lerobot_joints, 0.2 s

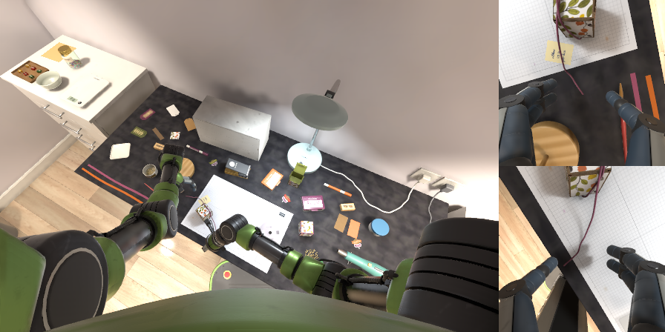R joints -56 -5 80 39 -56 86, 269 132 49, 22 11 -97, 61 -79 4, 73, tips 0 -45 145, 12 44 147, -12 45 147. L joints 9 20 48 -23 -99 -62, 466 297 50, -15 -23 -96, -65 75 -8, 73, tips 0 45 145, 12 -45 147, -12 -45 147. Torso joints 778. Base. Head 0 62. Camera 98 1 1015, 47 0 -88, 0 -100 0
{"right_j1.pos": -56.1, "right_j2.pos": -5.1, "right_j3.pos": 80.3, "right_j4.pos": 38.6, "right_j5.pos": -56.3, "right_j6.pos": 86.5, "right_grip.pos": 58, "right_thumb_x.pos": 0.0, "right_thumb_y.pos": -45.3, "right_thumb_z.pos": 145.3, "right_index_x.pos": 11.5, "right_index_y.pos": 44.4, "right_index_z.pos": 146.6, "right_middle_x.pos": -11.5, "right_middle_y.pos": 44.7, "right_middle_z.pos": 146.6, "left_j1.pos": 9.0, "left_j2.pos": 20.2, "left_j3.pos": 48.4, "left_j4.pos": -23.1, "left_j5.pos": -99.1, "left_j6.pos": -61.6, "left_grip.pos": 58, "left_thumb_x.pos": 0.0, "left_thumb_y.pos": 45.1, "left_thumb_z.pos": 145.3, "left_index_x.pos": 11.5, "left_index_y.pos": -44.5, "left_index_z.pos": 146.6, "left_middle_x.pos": -11.5, "left_middle_y.pos": -44.6, "left_middle_z.pos": 146.6, "t1.pos": 777.9, "forward.pos": 0.0, "left.pos": 0.0, "turn_left.pos": 0.0, "pan.pos": 0.0, "tilt.pos": 61.9}

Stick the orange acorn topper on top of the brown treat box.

{"right_j1.pos": -56.1, "right_j2.pos": -5.4, "right_j3.pos": 80.7, "right_j4.pos": 38.5, "right_j5.pos": -56.4, "right_j6.pos": 86.6, "right_grip.pos": 58, "right_thumb_x.pos": 0.0, "right_thumb_y.pos": -45.6, "right_thumb_z.pos": 145.3, "right_index_x.pos": 11.5, "right_index_y.pos": 44.4, "right_index_z.pos": 146.1, "right_middle_x.pos": -11.5, "right_middle_y.pos": 44.8, "right_middle_z.pos": 146.1, "left_j1.pos": 9.1, "left_j2.pos": 20.3, "left_j3.pos": 48.2, "left_j4.pos": -23.1, "left_j5.pos": -99.0, "left_j6.pos": -61.7, "left_grip.pos": 58, "left_thumb_x.pos": 0.0, "left_thumb_y.pos": 45.4, "left_thumb_z.pos": 145.3, "left_index_x.pos": 11.5, "left_index_y.pos": -44.4, "left_index_z.pos": 146.1, "left_middle_x.pos": -11.5, "left_middle_y.pos": -44.6, "left_middle_z.pos": 146.1, "t1.pos": 777.9, "forward.pos": 0.0, "left.pos": -0.1, "turn_left.pos": 0.0, "pan.pos": 0.0, "tilt.pos": 61.9}
